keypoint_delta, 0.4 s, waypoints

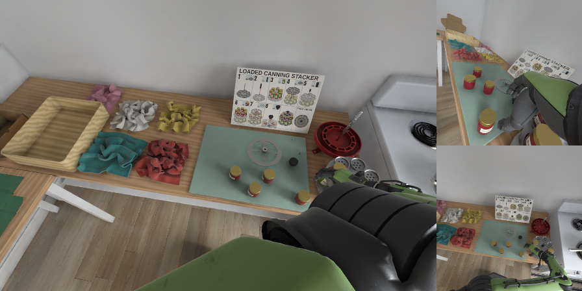R 402 726 281, -34 94 8, -47 -24 85, 62, tips 15 9 125, 24 86 125, 6 85 125, -10 41 66. Base. Head -25 57. Camera 883, 0 84 54, 100 0 0

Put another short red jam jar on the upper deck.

R458531494500500503515503511t500500500i500500500m500499500r500500500 B500500500
